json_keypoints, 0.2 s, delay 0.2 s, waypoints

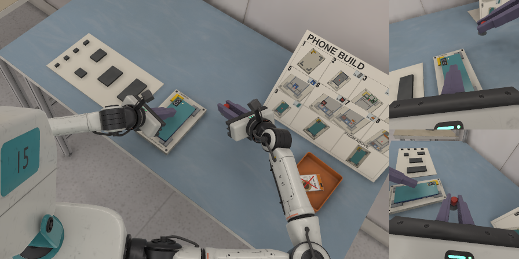R 550 -393 98, 72 42 -55, 50 -87 -1, 18. L 533 -228 67, 54 -53 -65, -70 -71 0, 0. Base. Camera -98 -254 1061, 50 -4 -86, 4 -100 8
{"right": {"points": [463.8, -443.8, 164.1, 540.8, -376.5, 98.5, 559.9, -409.6, 98.1]}, "left": {"points": [468.1, -163.4, 144.5, 526.1, -234.8, 66.7, 540.1, -220.5, 66.7]}, "base": [0.0, 0.0, 0.000]}

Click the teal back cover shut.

{"right": {"points": [386.2, -547.7, 145.8, 470.9, -493.1, 79.9, 480.0, -510.9, 79.9]}, "left": {"points": [470.2, -165.1, 119.2, 528.6, -236.7, 42.0, 542.7, -222.4, 42.0]}}
